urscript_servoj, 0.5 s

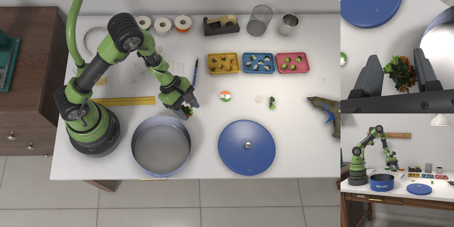R joints -27 41 126 -109 46 -31, 319 35 884, 51 -45 -73, -67 -75 -1, 46. Camera 259 -296 1689, 0 37 -93, 100 -1 0
servoj([-0.4677, 0.7113, 2.2027, -1.9085, 0.8028, -0.5330])
rq_move(131)

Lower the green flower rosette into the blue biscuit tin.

servoj([-0.1350, 0.6221, 2.4692, -2.0940, 0.6942, -0.2593])
rq_move(133)
